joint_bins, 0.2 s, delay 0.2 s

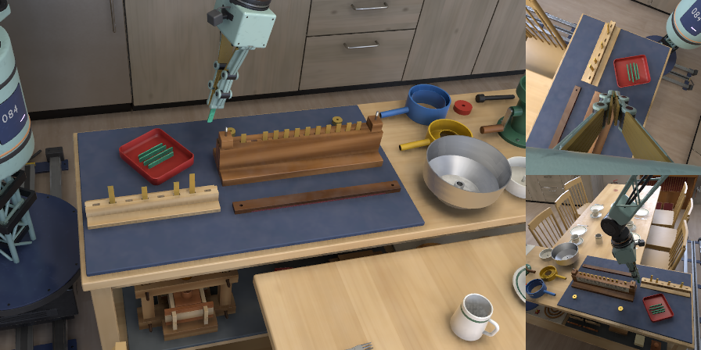R joints -8 35 110 -13 49 -26, 674 35 221, -19 -20 -96, -69 72 -1, 1. Torso joints 166. Base. Camera 1019 -1042 1081, -14 70 -69, 96 27 8

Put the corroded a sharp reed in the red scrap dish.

123 134 136 113 127 135 0 128 128 128 128
